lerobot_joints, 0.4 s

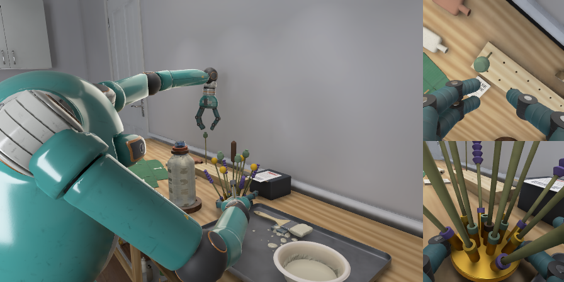R joints 59 17 -64 76 111 -10 15, 478 216 34, 26 94 -21, 96 -23 14, 89, tips 0 -56 150, 12 76 146, -12 24 146. L joints 90 86 -74 46 -82 98 -52, 469 636 227, -8 1 -100, 83 -55 -7, 30, tips 0 24 145, 12 -23 146, -12 -23 146. Torso joints 455. Base. Camera 211 -711 447, 20 96 -21, 98 -21 -3
{"right_j1.pos": 58.6, "right_j2.pos": 17.1, "right_j3.pos": -63.9, "right_j4.pos": 75.6, "right_j5.pos": 111.2, "right_j6.pos": -9.8, "right_j7.pos": 14.8, "right_grip.pos": 70, "right_thumb_x.pos": 0.0, "right_thumb_y.pos": -55.9, "right_thumb_z.pos": 150.2, "right_index_x.pos": 11.5, "right_index_y.pos": 75.8, "right_index_z.pos": 145.6, "right_middle_x.pos": -11.5, "right_middle_y.pos": 23.7, "right_middle_z.pos": 146.2, "left_j1.pos": 90.2, "left_j2.pos": 85.9, "left_j3.pos": -73.8, "left_j4.pos": 46.1, "left_j5.pos": -82.0, "left_j6.pos": 97.9, "left_j7.pos": -51.9, "left_grip.pos": 23, "left_thumb_x.pos": 0.0, "left_thumb_y.pos": 23.7, "left_thumb_z.pos": 145.1, "left_index_x.pos": 11.5, "left_index_y.pos": -23.1, "left_index_z.pos": 145.9, "left_middle_x.pos": -11.5, "left_middle_y.pos": -22.9, "left_middle_z.pos": 146.5, "t1.pos": 454.7, "forward.pos": 0.0, "left.pos": 0.0, "turn_left.pos": 0.0}

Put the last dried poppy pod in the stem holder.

{"right_j1.pos": 58.7, "right_j2.pos": 17.1, "right_j3.pos": -63.9, "right_j4.pos": 75.5, "right_j5.pos": 111.2, "right_j6.pos": -9.9, "right_j7.pos": 14.9, "right_grip.pos": 58, "right_thumb_x.pos": 0.0, "right_thumb_y.pos": -52.4, "right_thumb_z.pos": 150.8, "right_index_x.pos": 11.5, "right_index_y.pos": 75.9, "right_index_z.pos": 145.5, "right_middle_x.pos": -11.5, "right_middle_y.pos": 18.8, "right_middle_z.pos": 144.5, "left_j1.pos": 89.1, "left_j2.pos": 85.8, "left_j3.pos": -73.4, "left_j4.pos": 40.9, "left_j5.pos": -82.7, "left_j6.pos": 95.7, "left_j7.pos": -61.8, "left_grip.pos": 24, "left_thumb_x.pos": 0.0, "left_thumb_y.pos": 23.8, "left_thumb_z.pos": 145.1, "left_index_x.pos": 11.5, "left_index_y.pos": -23.2, "left_index_z.pos": 145.9, "left_middle_x.pos": -11.5, "left_middle_y.pos": -23.7, "left_middle_z.pos": 146.4, "t1.pos": 454.6, "forward.pos": 0.0, "left.pos": 0.0, "turn_left.pos": 0.0}
